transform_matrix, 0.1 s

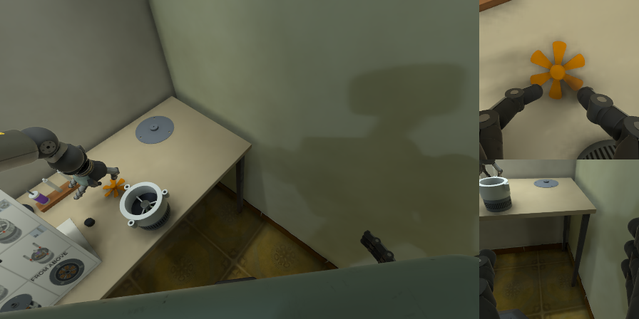R 180 -276 227, 80 55 -23, 58 -81 10, 126, tips 0 -75 145, 23 74 147, 0 74 147, -23 74 147. L 563 438 87, 26 11 -96, 37 -93 0, 34, tips 0 27 145, 23 -103 129, 0 -24 146, -23 -99 133. Base. Camera 123 -7 774, 57 -7 -82, -11 -99 0
right matrix: 0.130 0.583 0.802 0.180 0.220 -0.806 0.550 -0.276 0.967 0.105 -0.233 0.227; gripper: 0.126; thumb: 0.000 -0.075 0.145; index: 0.023 0.074 0.147; middle: 0.000 0.074 0.147; ring: -0.023 0.074 0.147
left matrix: 0.890 0.373 0.263 0.563 0.358 -0.928 0.107 0.438 0.284 -0.001 -0.959 0.087; gripper: 0.034; thumb: 0.000 0.027 0.145; index: 0.023 -0.103 0.129; middle: 0.000 -0.024 0.146; ring: -0.023 -0.099 0.133
base: 0.000 0.000 0.000

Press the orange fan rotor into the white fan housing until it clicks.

left matrix: 0.886 0.383 0.260 0.565 0.367 -0.924 0.109 0.442 0.282 -0.001 -0.959 0.082; gripper: 0.036; thumb: 0.000 0.028 0.145; middle: 0.000 -0.026 0.147; ring: -0.023 -0.101 0.130
base: 0.000 0.000 -0.001
